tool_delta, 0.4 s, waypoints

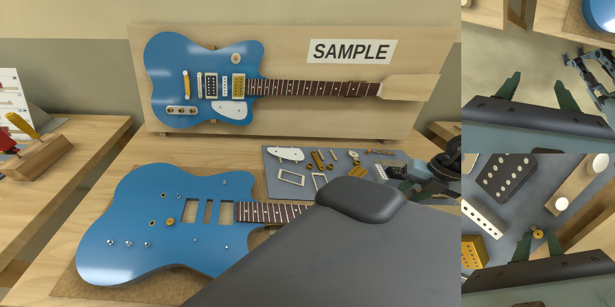R 559 441 252, 1 100 0, 77 -1 -64, 31. L -464 271 -92, 0 100 0, 100 0 -8, 70. Base. Head -32 45. Camera 1303, 0 71 71, 100 0 0

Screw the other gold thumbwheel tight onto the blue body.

R500500500500500501479 L500500501500500500499 B500500500 E501500
